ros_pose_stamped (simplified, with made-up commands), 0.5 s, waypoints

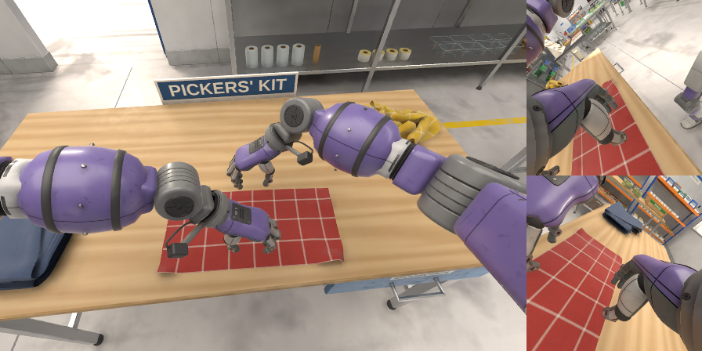R 495 -12 878, 0 0 -100, 4 100 0, 50, tips 15 14 124, 21 79 125, 4 79 125, -12 80 122. L 329 1 874, 0 0 -100, 5 100 0, 50, tips 15 -14 125, 21 -79 125, 4 -79 125, -13 -80 122. Base. Head -5 52. Camera 123 -6 1383, 61 -5 -79, -9 -100 0
right_pose: {position: {x: 0.4947, y: -0.0117, z: 0.8782}, orientation: {x: -0.020, y: -1.000, z: 0.001, w: 0.002}}
right_gripper: {position: 0.0500}
right_thumb: {thumb_x: 0.0149, thumb_y: 0.0143, thumb_z: 0.1240}
right_index: {index_x: 0.0211, index_y: 0.0793, index_z: 0.1249}
right_middle: {middle_x: 0.0038, middle_y: 0.0794, middle_z: 0.1252}
right_ring: {ring_x: -0.0123, ring_y: 0.0796, ring_z: 0.1218}
left_pose: {position: {x: 0.3295, y: 0.0014, z: 0.8738}, orientation: {x: -0.023, y: -1.000, z: -0.001, w: 0.000}}
left_gripper: {position: 0.0499}
left_thumb: {thumb_x: 0.0153, thumb_y: -0.0144, thumb_z: 0.1247}
left_index: {index_x: 0.0213, index_y: -0.0794, index_z: 0.1252}
left_middle: {middle_x: 0.0041, middle_y: -0.0793, middle_z: 0.1253}
left_ring: {ring_x: -0.0125, ring_y: -0.0796, ring_z: 0.1219}
base: {forward: 0.0000, left: 0.0000, turn_left: 0.000}
head: {pan: -0.086, tilt: 0.908}

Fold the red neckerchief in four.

right_pose: {position: {x: 0.4941, y: -0.0085, z: 0.8165}, orientation: {x: -0.021, y: -1.000, z: 0.000, w: 0.002}}
right_gripper: {position: 0.0502}
right_thumb: {thumb_x: 0.0149, thumb_y: 0.0142, thumb_z: 0.1240}
right_index: {index_x: 0.0211, index_y: 0.0795, index_z: 0.1249}
right_ring: {ring_x: -0.0123, ring_y: 0.0798, ring_z: 0.1218}
left_pose: {position: {x: 0.3299, y: -0.0027, z: 0.8174}, orientation: {x: -0.022, y: -1.000, z: -0.001, w: 0.000}}
left_thumb: {thumb_x: 0.0154, thumb_y: -0.0142, thumb_z: 0.1247}
left_index: {index_x: 0.0212, index_y: -0.0795, index_z: 0.1252}
left_middle: {middle_x: 0.0042, middle_y: -0.0789, middle_z: 0.1252}
left_ring: {ring_x: -0.0125, ring_y: -0.0798, ring_z: 0.1219}
head: {pan: -0.089, tilt: 0.906}
